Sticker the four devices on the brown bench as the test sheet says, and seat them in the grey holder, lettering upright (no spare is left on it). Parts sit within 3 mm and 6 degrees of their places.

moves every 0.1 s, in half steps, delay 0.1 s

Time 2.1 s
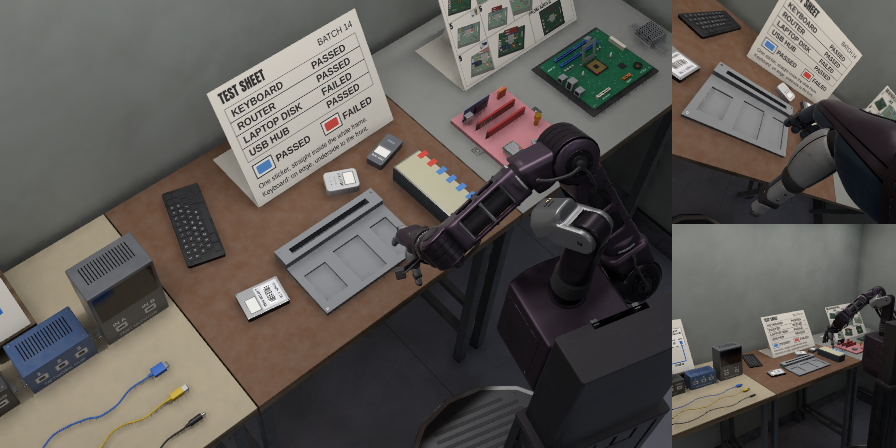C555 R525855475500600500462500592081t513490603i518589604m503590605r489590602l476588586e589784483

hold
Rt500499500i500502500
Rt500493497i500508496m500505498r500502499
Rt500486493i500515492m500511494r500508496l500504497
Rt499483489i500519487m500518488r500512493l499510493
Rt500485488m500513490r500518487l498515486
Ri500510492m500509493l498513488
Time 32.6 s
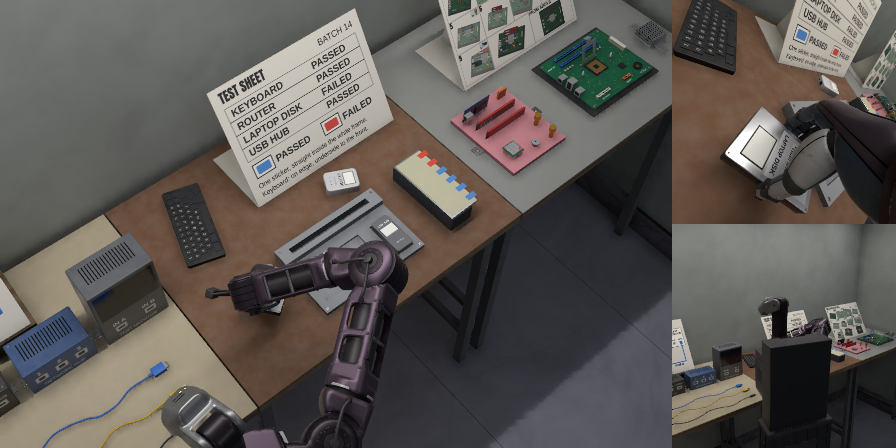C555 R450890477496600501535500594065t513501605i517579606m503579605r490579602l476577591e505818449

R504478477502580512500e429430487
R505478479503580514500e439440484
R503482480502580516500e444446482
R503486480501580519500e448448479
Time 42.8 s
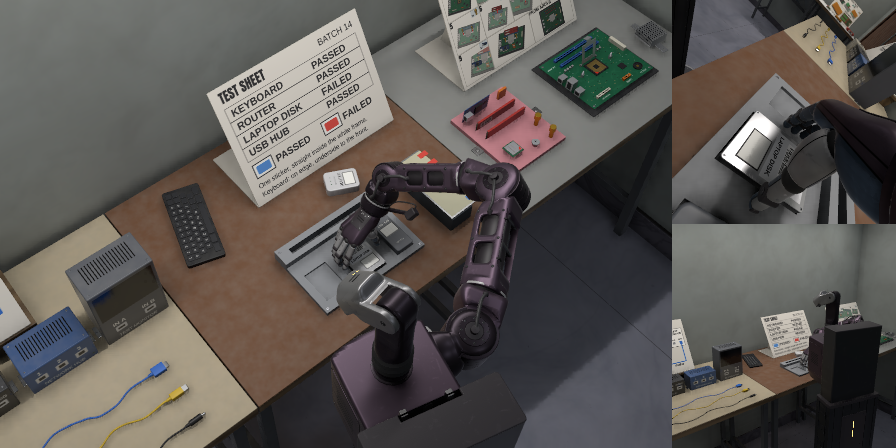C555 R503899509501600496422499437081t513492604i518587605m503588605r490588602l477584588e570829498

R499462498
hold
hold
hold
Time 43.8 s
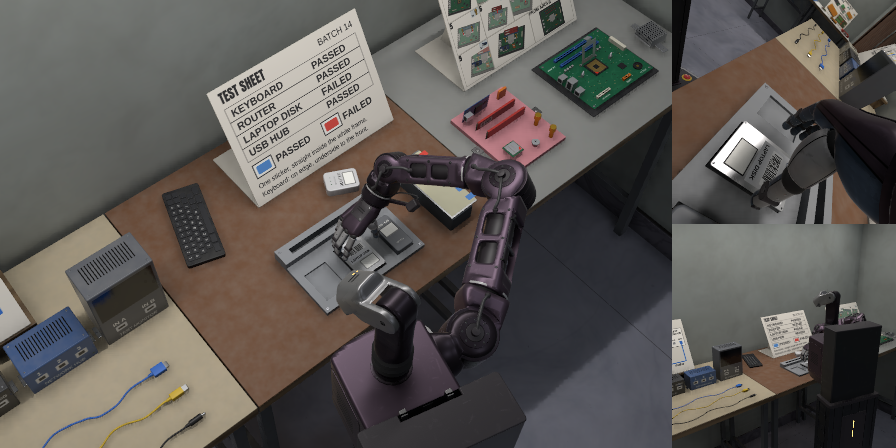C555 R502889510496600497420495440073t513497605i518582606m503584605r490583602l477581589e576826495

R496474546501548555500t500507501i500497500m500499500
R495484551503556556500t500502500i500499500m500499500
R491492552502562552500t501509501i500496501m500496500
R491496552503566548500t500499500i500499500m500499500
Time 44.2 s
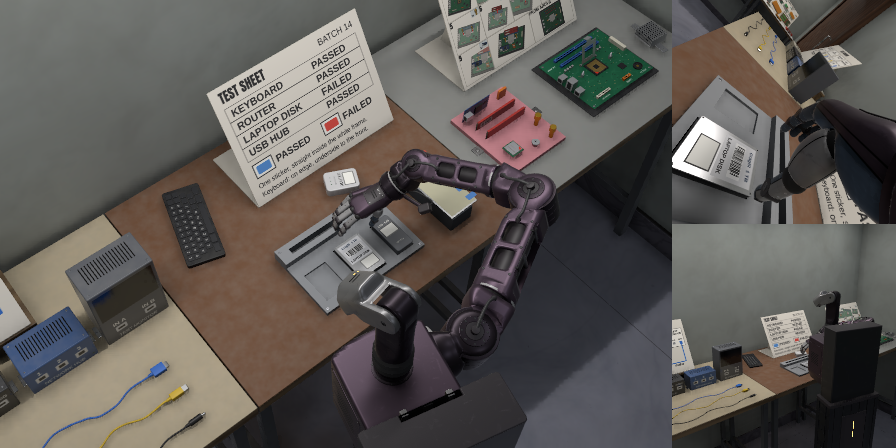C555 R501884520463593505412467466067t512501605i518580606m503582605r490581602l477580590e589834490

R489500553500570540500t500496499i500502499m500499500
R488502555497576533500i500503499
R486502554494578525500
R484500555490580519500
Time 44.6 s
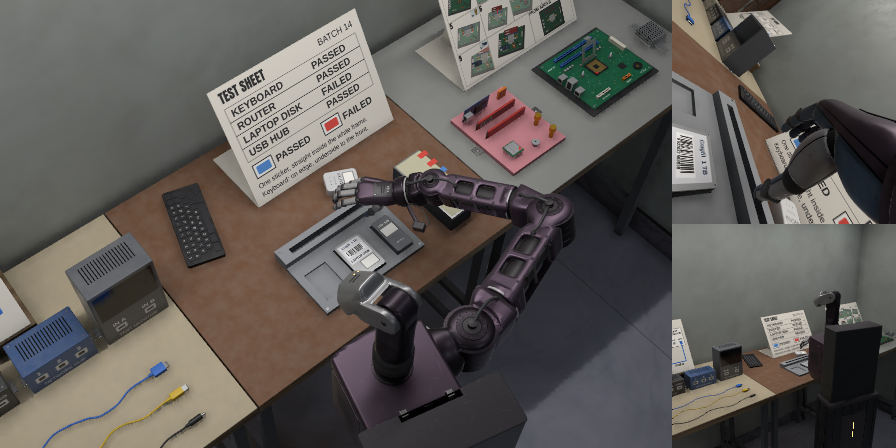C555 R498884531448582526417445507069t512499605i518581605m504581605r490581602l477581590e594842486

R482500556484578510500
R479498559480576503500
R477498559473576495500
R480500561466572489500
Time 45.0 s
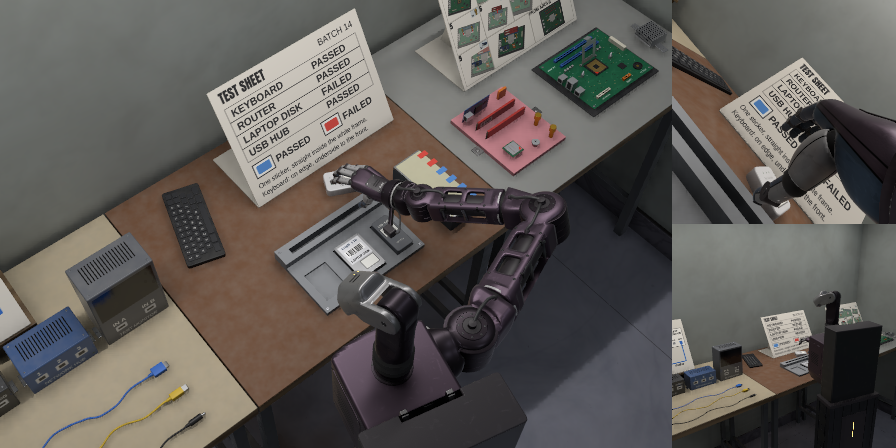C555 R496884544463584540438445556071t512498604i518581605m504581605r490581602l477581589e586838492

R480502563457568482500
R481506564453560477500e385442536
R480512563448552474500
R480518556448544474500
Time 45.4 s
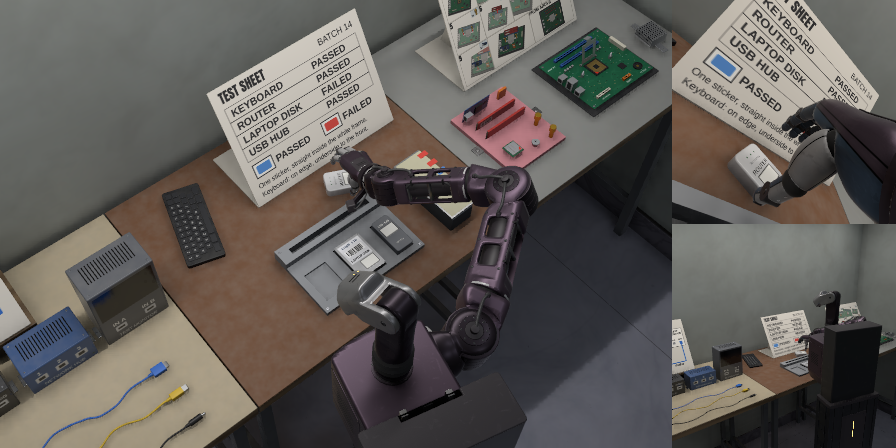C555 R494886555485595527460470586071t512498604i518581605m504581605r490581602l477581589e566827499

R482514545456532480500
R486510531469520486500
R492506514482510492500
hold
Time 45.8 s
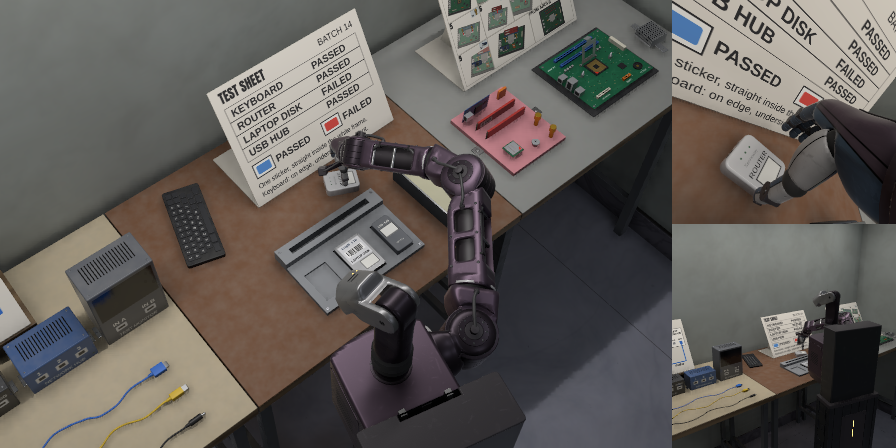C555 R492889562499600501476499597071t512498604i518581605m504581605r490581602l477581589e550826501

R499498498
hold
hold
R499518498503500501500
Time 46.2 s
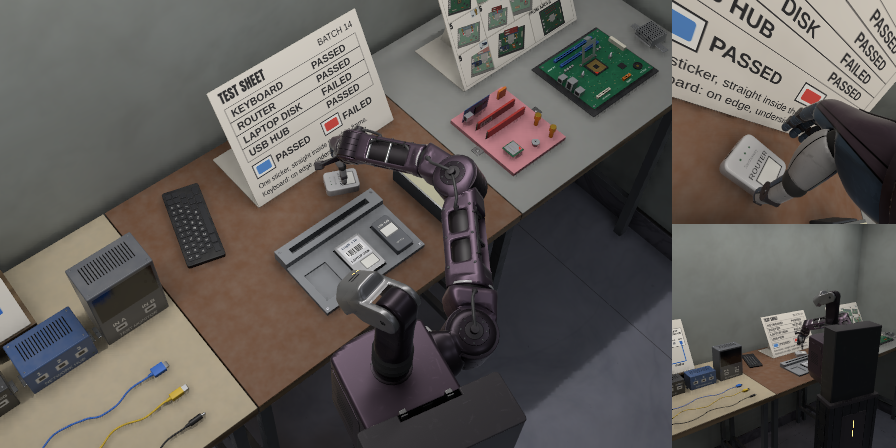C555 R492889562501600499477501597071t512498604i518581605m504581605r490581602l477581589e550826501

R499538498503502501500
R501554497
R499552498
R499546498e488520502
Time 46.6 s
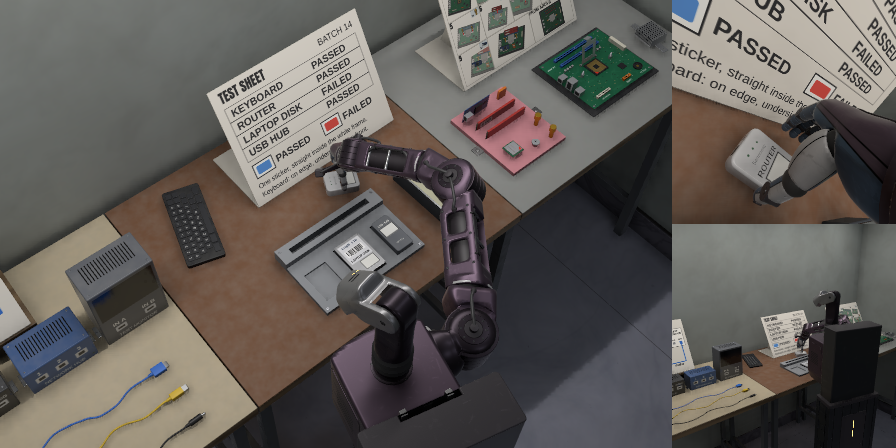C555 R492898562500600500477500597071t512498604i518581605m504581605r490581602l477581589e549831501

R499536498
R499520498
hold
hold
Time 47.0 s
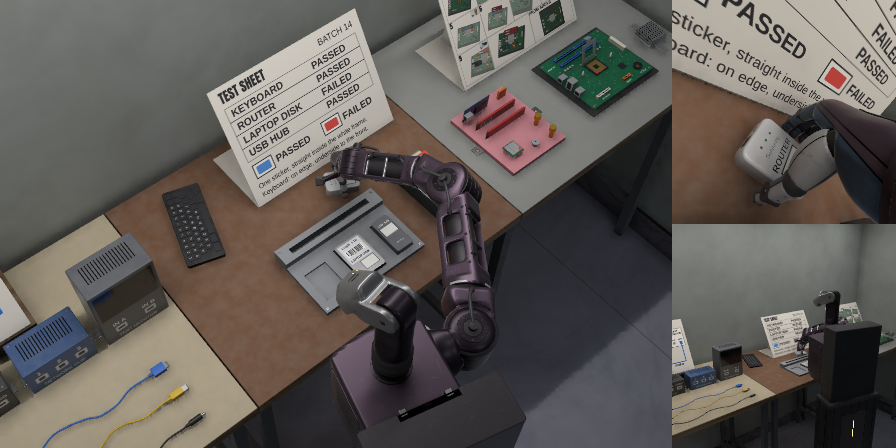C555 R492903562500600500478500597071t512498604i518581605m504581605r490581602l477581589e548833501

hold
Rt500506500i500493500m500494500r500493500l500494502
Rt500512500i500487500m500488500r500487500l500488502
Rt500512500i500488500m500488500r500488500l500488502
Rt500511500i500490500m500489500l500496500
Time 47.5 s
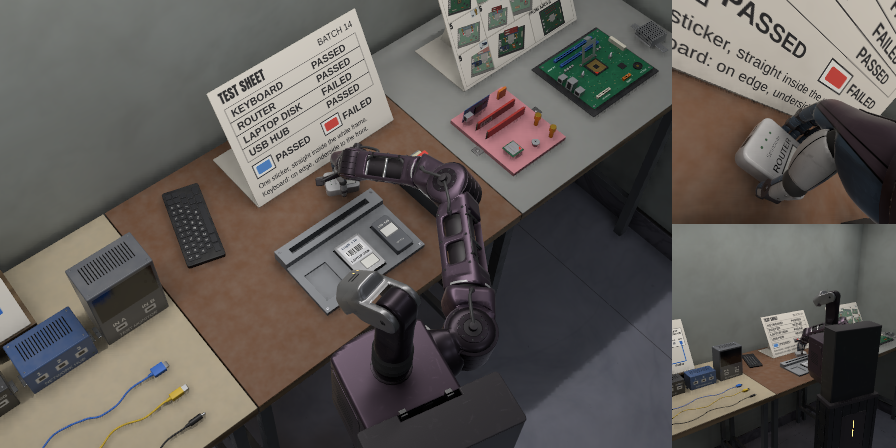C555 R492903562500600500477500597054t513505605i518572605m504572605r490571602l477569592e548833501

Rt500503500i500499500m500502500r500499500
Rt500512500i500497500m500502500r500499500
Rt501519499i500494500m500500499r500498500
Ri499492500m500497499r500498500
Rt501519498i499489499m500494499l500497500
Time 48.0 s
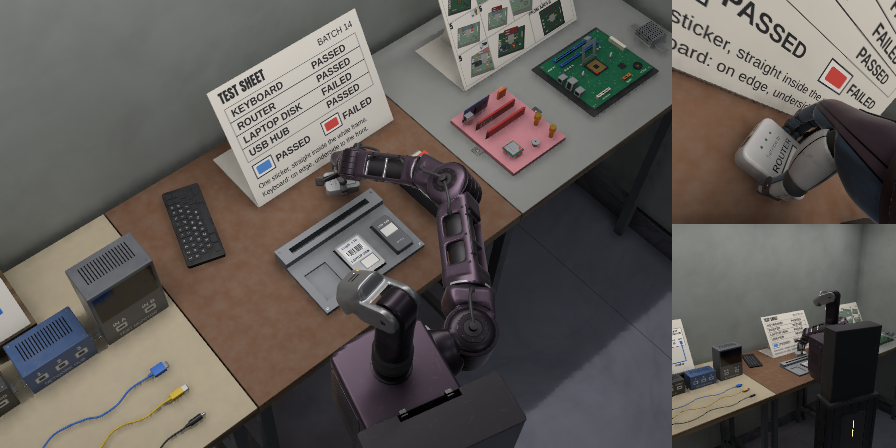C555 R492903562500600500477500597053t513507605i518572605m503573605r489572602l477571592e548833501

Rt500518498
Ri500488499l500498500
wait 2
R499476496
R499452492502504499500
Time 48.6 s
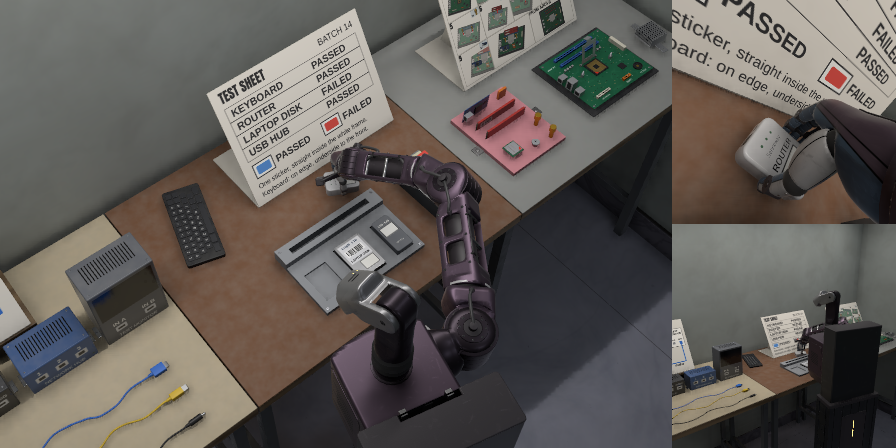C555 R492902562500600500477500597052t513507605i518572605m503572605r489572602l477568592e548833501

R495434470503514501500
R494434443503528501500
R491444416503538503500
R490460402503546503500e497452491
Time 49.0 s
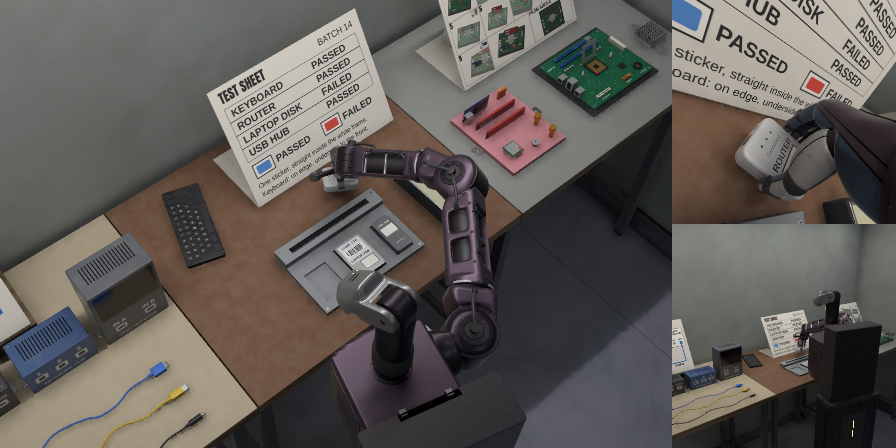C555 R491891554499600502492498600052t513507605i518572605m503572605r489572602l477568592e551824500

R486476392501550504500e479458490
R486484390501552504500t499518498e460458489
R486490390503552501500e444446482
R487492390503552501500e424434472
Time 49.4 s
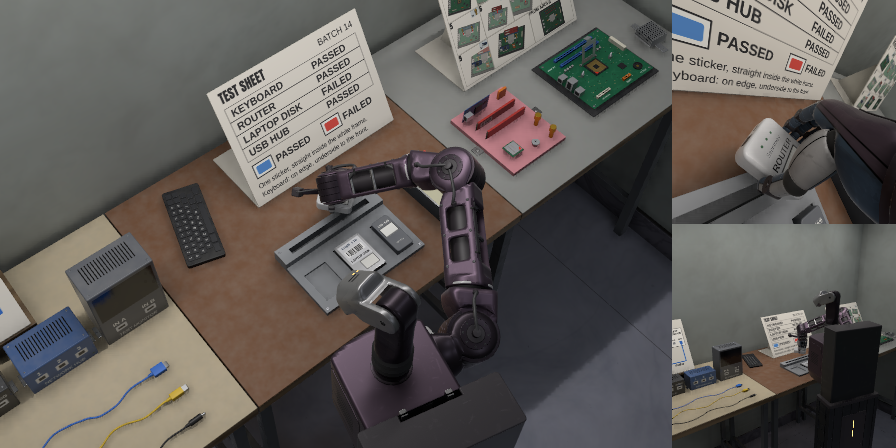C555 R488887534497600505525496597052t512507605i518571605m503572605r489572602l477568592e545816498

R487496390503552501500e409428461
R487498388503552503500e401432451
R489504389503552503500e402446448
R487510390501552504500e404462446
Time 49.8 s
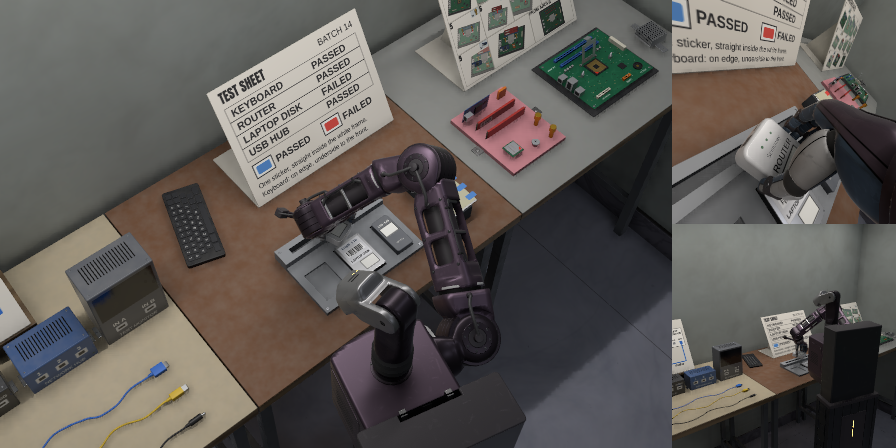C555 R486887511497600509558495581052t512507605i518571605m503572605r489572602l477568592e527803490

R489520393501550502500e407480449
R488530402501546502500e411494449
R492540431501532502500e429508464
R494544462500518500500e445512471
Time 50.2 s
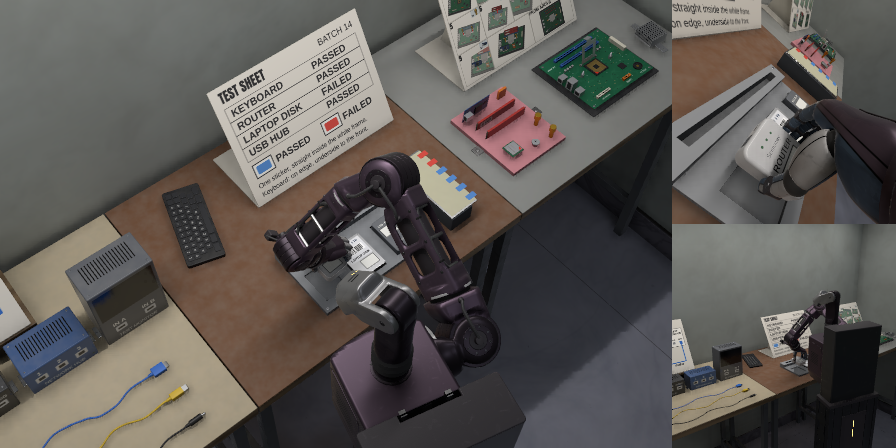C555 R484892497497599510576495564052t512507605i518571605m503572605r489572602l477568592e511801481

R500530487e467510484
R501514496e484504491
hold
hold
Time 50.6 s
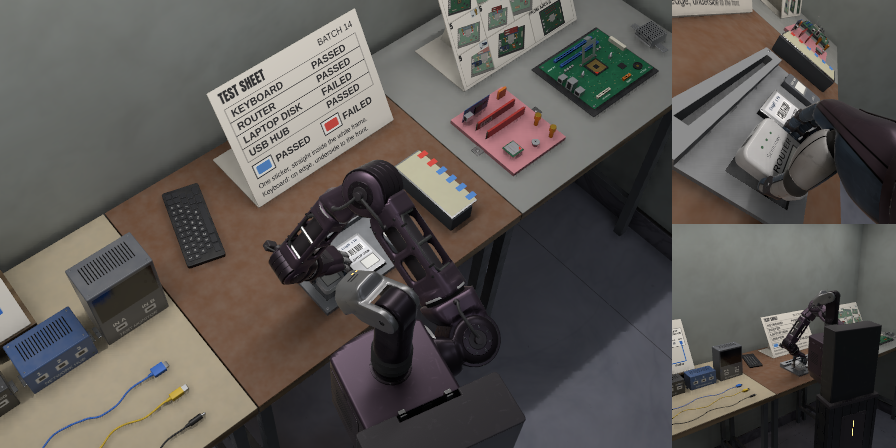C555 R484896495498599510578495562052t512507605i518571605m503572605r489572602l477568592e507802479

hold
R499502498
R499506498498500501500e506510511
R500510500496498501500e507514514
R500512500
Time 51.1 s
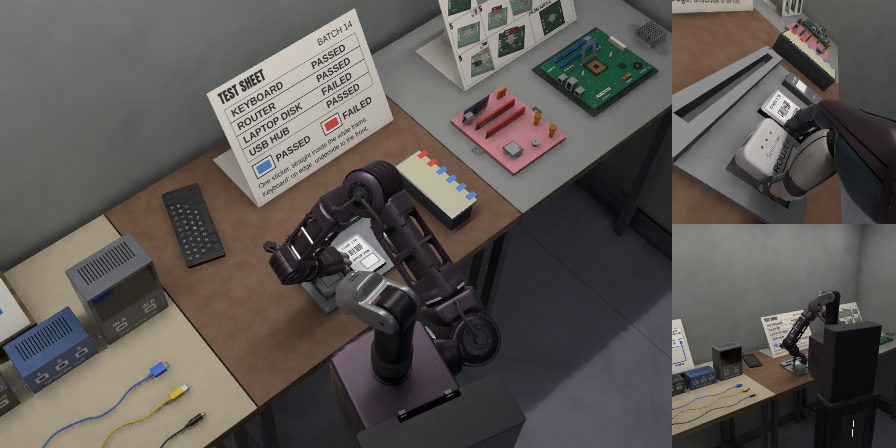C555 R484897495498600509578496562052t512507605i518571605m503572605r489572602l477568592e508803481

R501512497e495504498
R500510494e484496485
R501506491e482492481
R501504491498500501500e490494489
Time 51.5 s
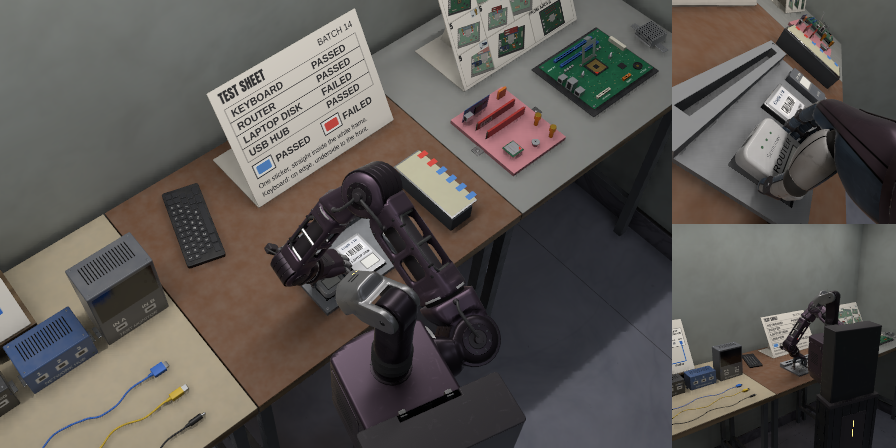C555 R484899495497600508578497563052t512507605i518571605m503572605r489572602l477568592e506803479

R502504493496500501500e503502503
R501506497492500501500e514510516
R502508499489500498500e520518525
R501508502488500496500e515522524
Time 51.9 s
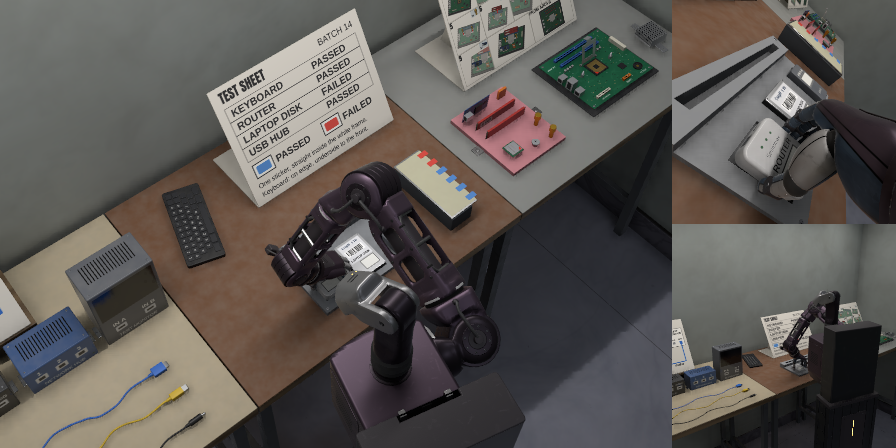C555 R484901494497600504577500563052t512507605i518571605m504572605r490572602l477568592e508805481

R500506500490500495500e512522521
R499504498494500496500
hold
R501502497
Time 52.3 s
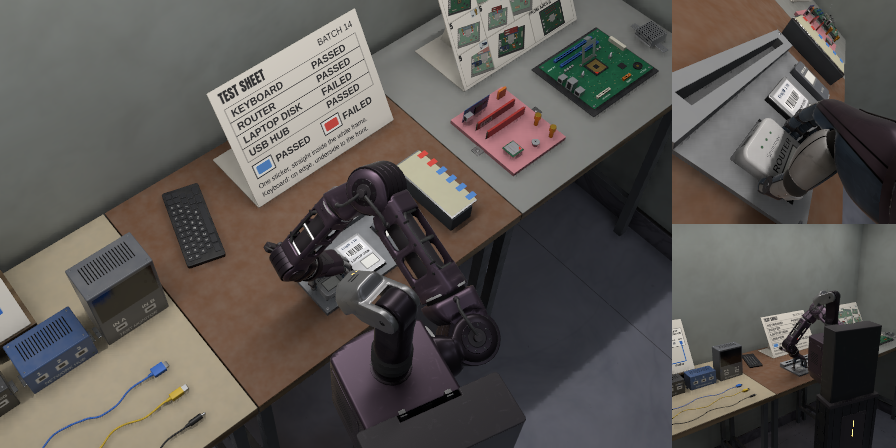C555 R484901494500600499577500563052t512507605i518571605m504572605r489572602l477568592e509807484

hold
R499498498500500500500
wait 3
Rt500518498i500490499m500496500
R501500497t500508500i500495500m500498500r500499500
R501502497t500499500i500501500m500501500r500501500e507508508
Rt500498500i500502500m500502500r500503500l500503500e508510510
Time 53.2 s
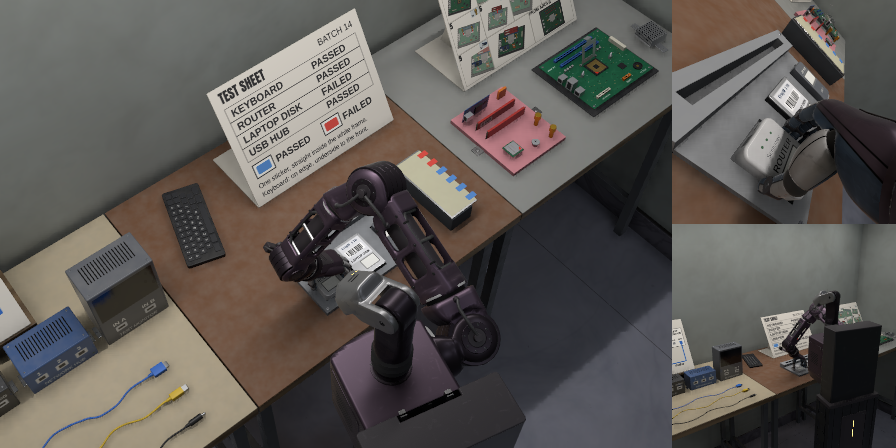C555 R484901494500600499577500563053t512506605i518571605m504572605r489572602l477568592e509808484

Rt500496500i500505500m500505500r500505500l500505500
Rt500492500i500510500m500510500r500509500l500513497
Rt500492500i500511500m500511500
Rt500496500i500507500m500510500
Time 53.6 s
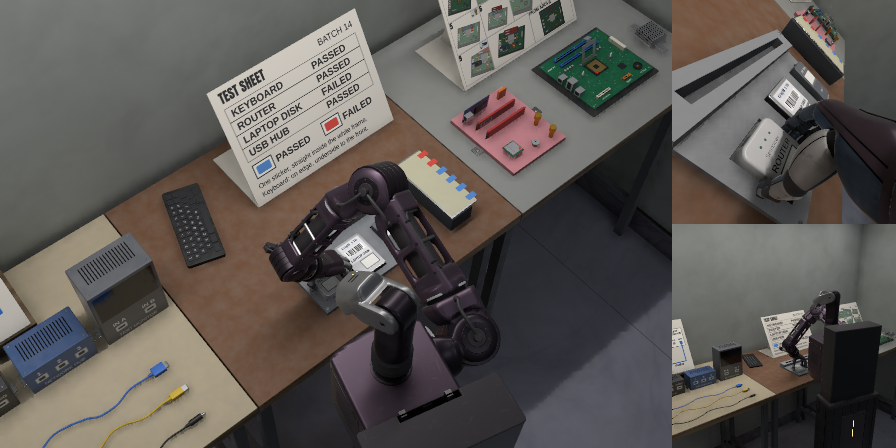C555 R484901494500600499577500563066t512500605i518579605m504577605r489579602l476577591e510808485

Ri500501500m500507500
Ri500498500
Rt500501500m500500501e507506508
R499492498t500508501i500496501m500495501
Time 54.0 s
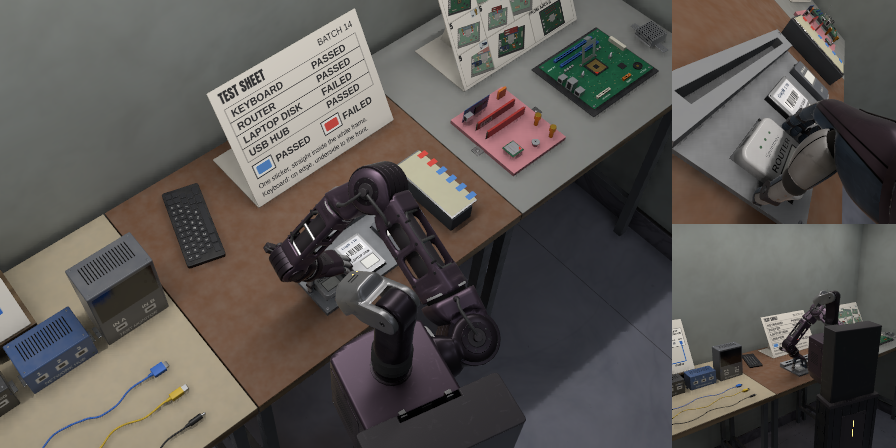C555 R484901494500600499577500563073t512498605i518582605m504585605r489581602l477581589e510809485

R500482500t501515501i499493501m500492500
R500470500t501516501i499492501m500493500
R499460498t500494499i500502499m500501500l500499500
R501466497t500489498e506470487
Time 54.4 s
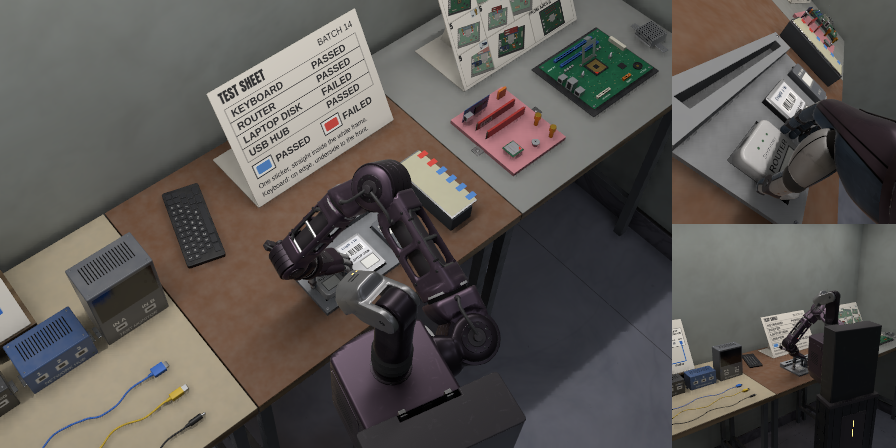C555 R484898494500600499577500563055t513509606i517575606m504577605r489581602l477581589e513806485

Rt500486498l500499501
Rt500494499
Rt500499500
Rl500501500
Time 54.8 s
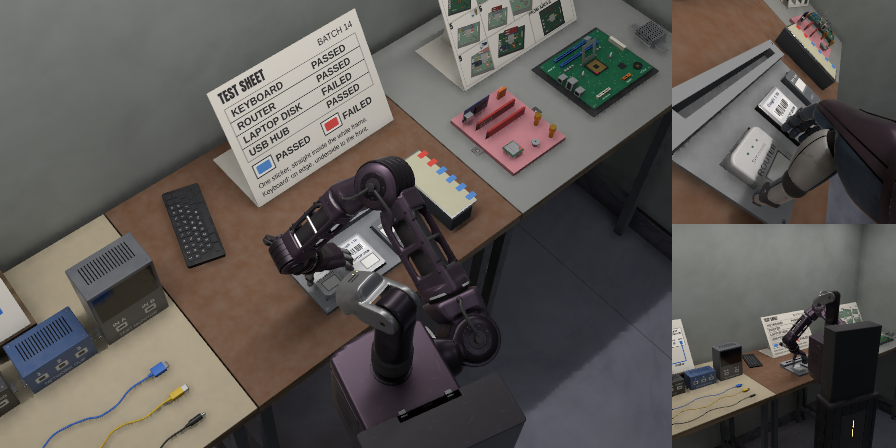C555 R484894494500600499577500563072t513496604i518581605m504581605r489581602l476581590e513804484

R499496498
R499486498
R499476498
R499472498
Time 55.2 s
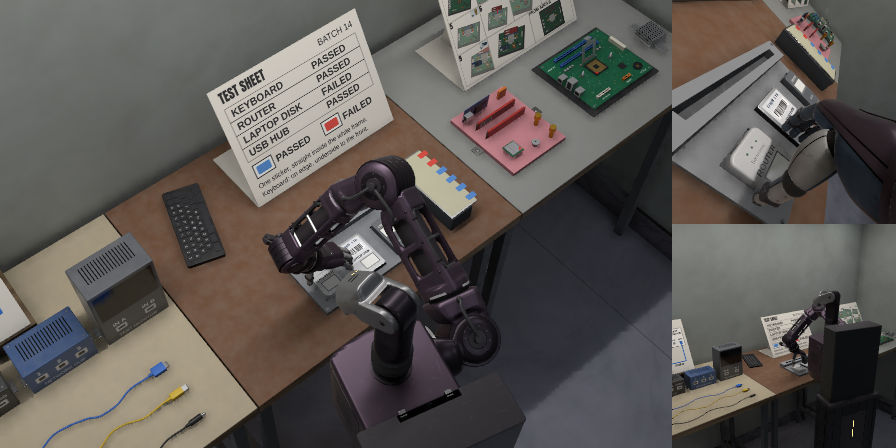C555 R484892494500600499577500563071t513497604i518581605m504581605r489581602l477581590e513802483

R499476498
R499486498
R499494498
hold
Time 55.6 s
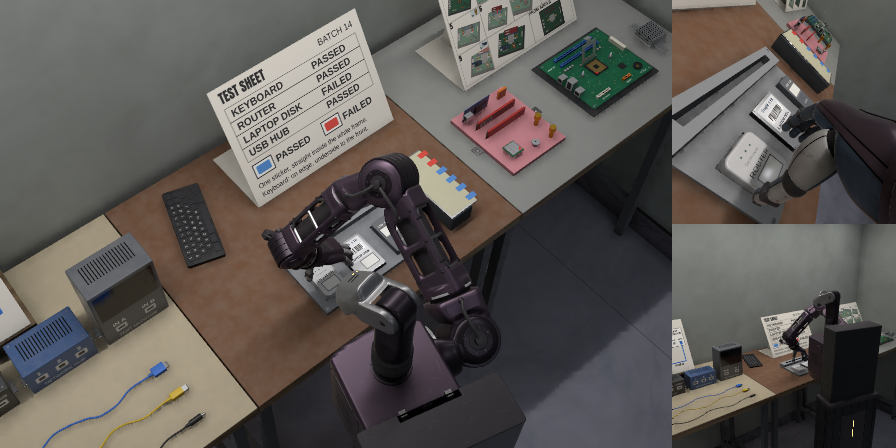C555 R484889494500600499577500563071t513497604i518581605m504581605r489581602l477581590e515800483

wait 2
B500500503
B500500511
B500500521
B500500533
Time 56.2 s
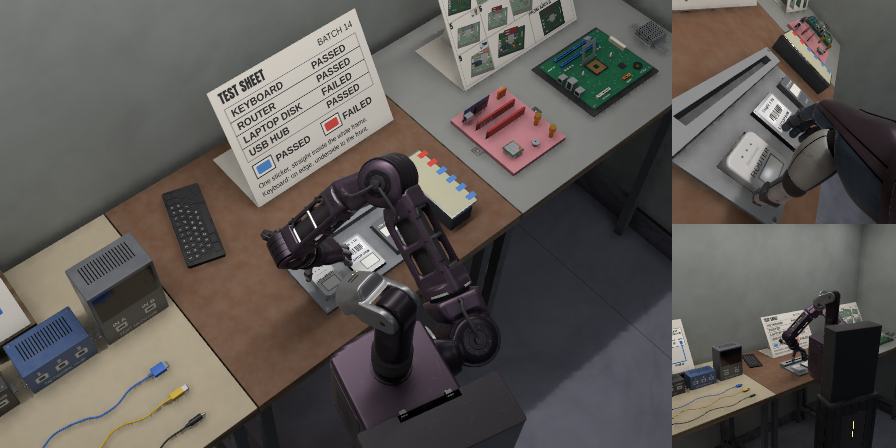C555 R482889494500600499576500565071t513497604i518581605m504581605r489581602l477581590e512800483

B500500543
B501500554
B501500562
B501500569
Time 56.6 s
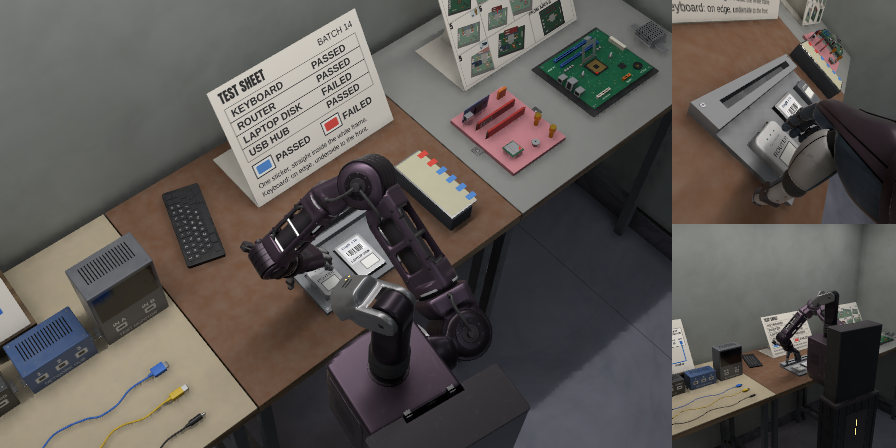C555 R469889488500600499567500574071t513497604i518581605m504581605r489581602l477581590e499800481

B500500575
B500500581
B500500584
B501500585
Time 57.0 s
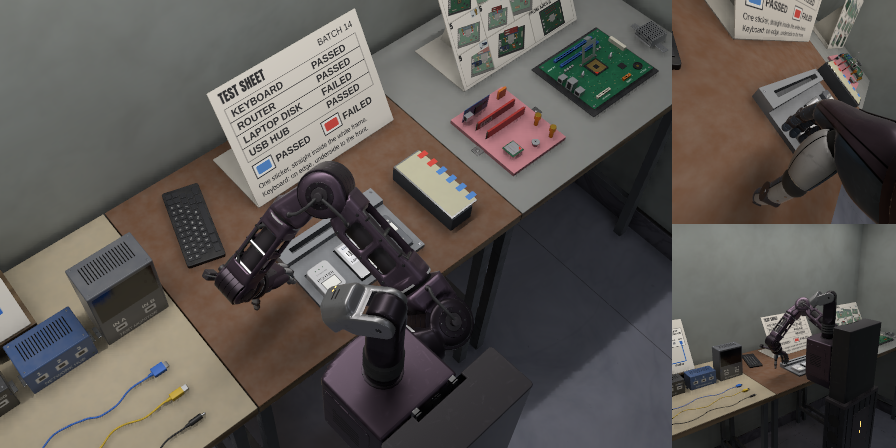C555 R449889475500600499550500587071t513497604i518581605m504581605r489581602l477581590e479800475

B501500584
B501500584
B500500580
B500500576
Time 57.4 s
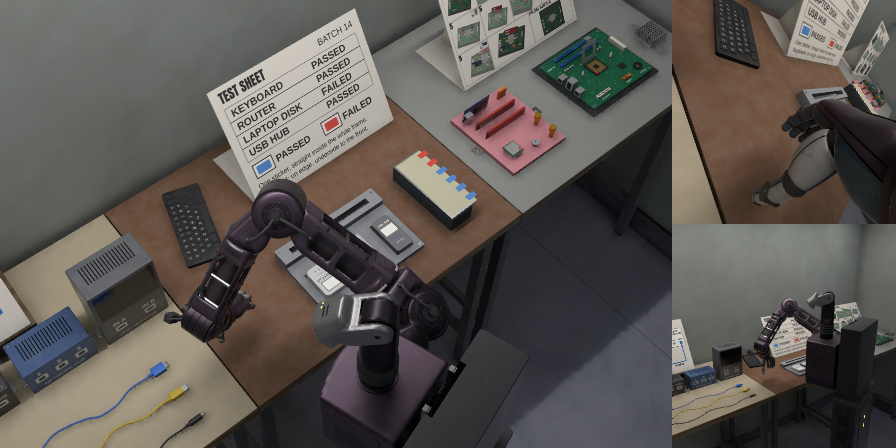C555 R431889457501600499528500596071t513497604i518581605m504581605r489581602l477581590e461800463

B500500570
B501500561
B501500553
B500500543
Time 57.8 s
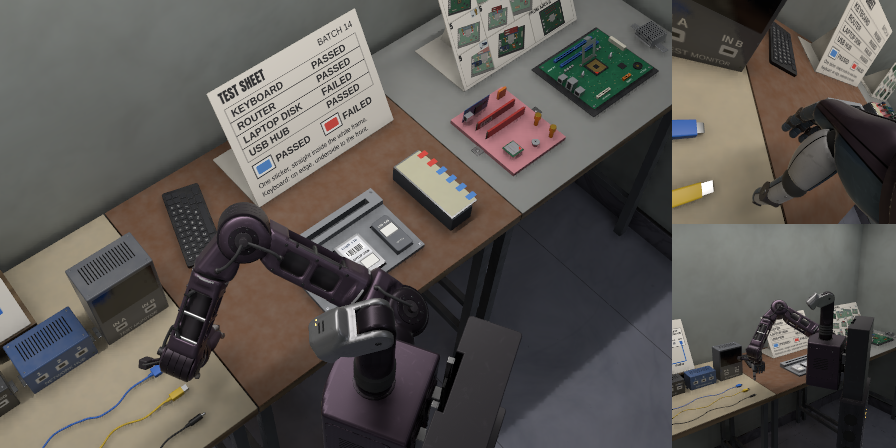C555 R420889439501600500509500600071t513497604i518581605m504581605r489581602l477581590e449800452

B500500533
B500500522
B500500511
hold
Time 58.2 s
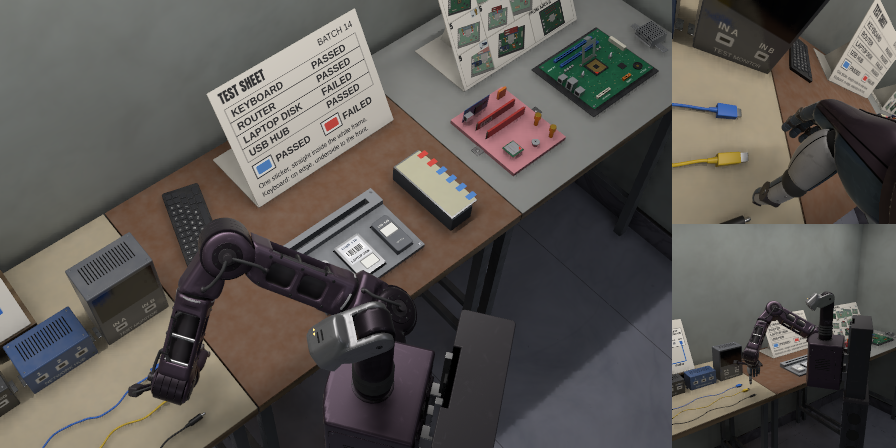C555 R416889431501600500500500600071t513497604i518581605m504581605r489581602l477581590e445800447

hold
R499486520500488500500t500497500i500503500m500503500r500503500l500504498e514480510
R495472544500474500500t500488497i500515495m500515496r500515496l500512493e528464530
R491456580501454502500t500485494i500516494m500515495
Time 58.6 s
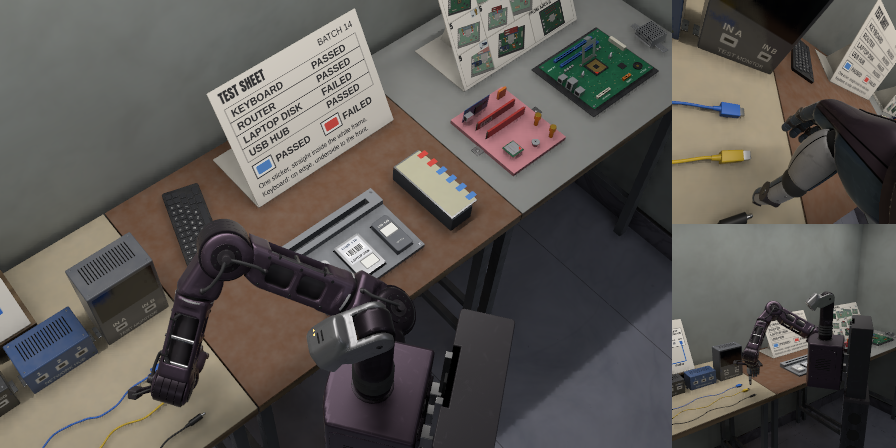C555 R416888433501600500496500600074t513496604i518583605m504583605r489583602l477582589e447797449

R487450605501440502500i500512495m500512496r500512496l500509494
R485458627501428502500
R484474636500422500500l500503498e592514671
R485490640500418500500t500499500e610562696
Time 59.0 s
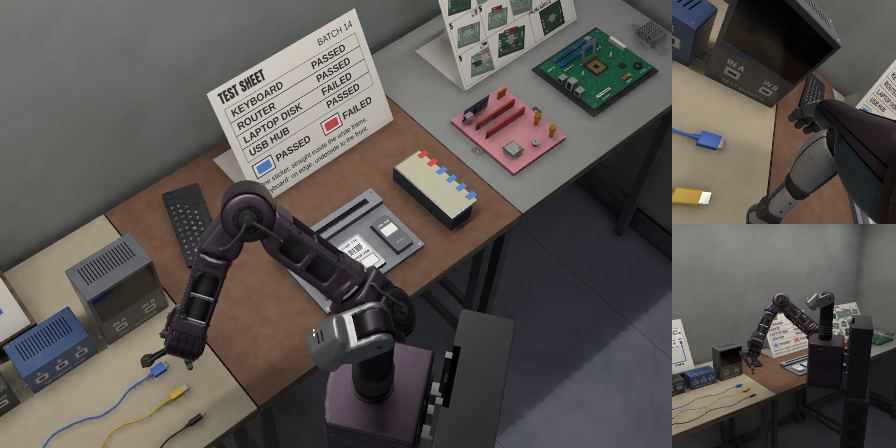C555 R413880453500600500457500590081t513482599i518597600m504597601r489597598l477591583e461792472

R483498640501420502500e626602694
R482500643501418504500l499502498e639620664
R482500643501420504500e635624625
R481500639501422504500l500501499e614608584
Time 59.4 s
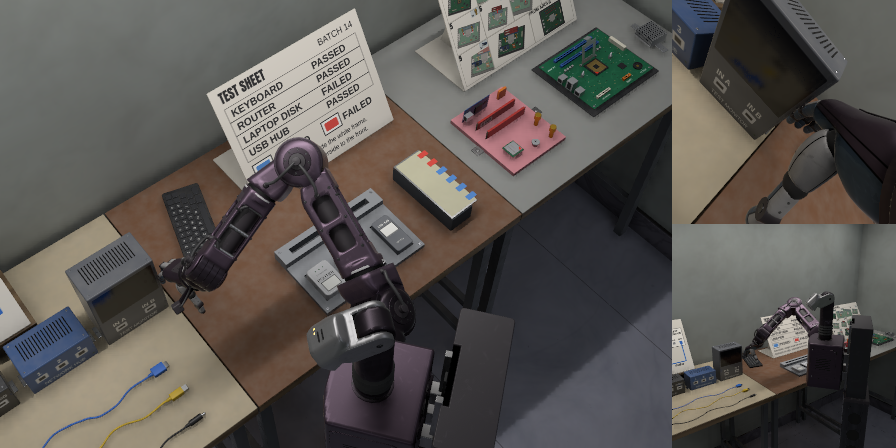C555 R410879479500600499417500556081t513482599i518595600m504597601r489598598l477594581e485812504

R483500630501430502500l500503498e579580548
R484502619501434502500e548562527
R484506612501436502500l499502498e523558515
R485512612501436504500e495560508
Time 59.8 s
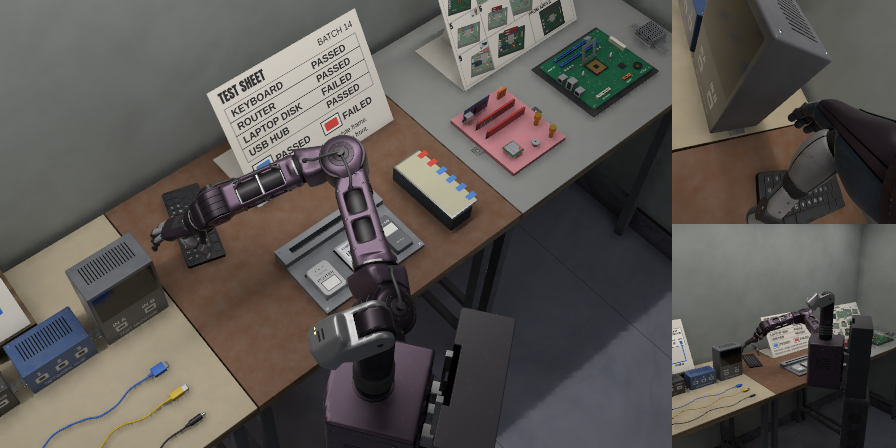C555 R407880503500600499401500513081t513482599i518597600m504597601r489598598l477596580e496825510

R485526610501438504500e466560500
R487540605501440504500e439560490
R488544585501448504500
R492538565501460504500
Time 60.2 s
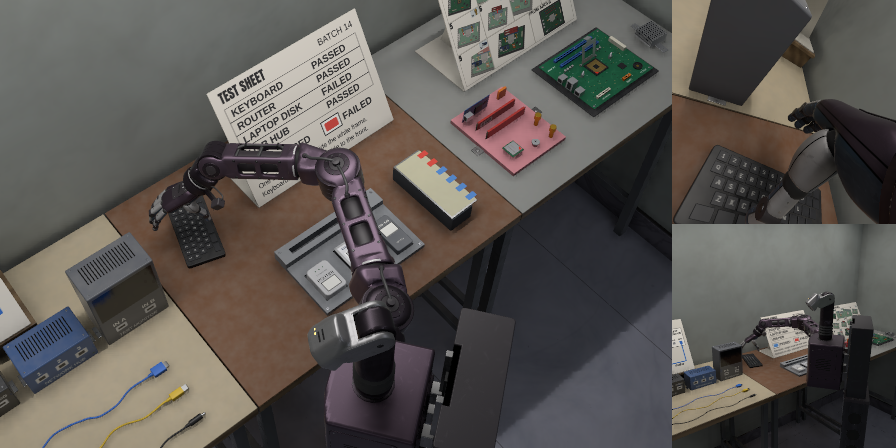C555 R405885524499600498403499474081t513482599i518597600m504597601r489598598l476596580e487836509

R494522536503476503500
hold
hold
hold
